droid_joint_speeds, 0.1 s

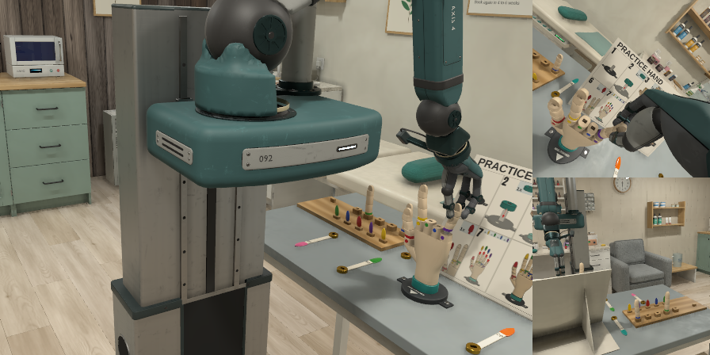R joints -88 48 119 -24 3, 61 505 209, -3 0 -100, 8 100 -1, 11, tips 15 34 124, 21 59 126, 4 61 125. Torso joints 870. Base. Camera 676 -380 587, -79 54 -31, 55 83 5

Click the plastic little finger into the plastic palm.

[0.00, 0.00, 0.00, 0.00, 0.00, 1.00, 0.005, 0.015, -0.006, -0.004, -0.017, -0.007, 0.010, -0.028, -0.014, 0.000, 0.000, 0.000, 0.00]
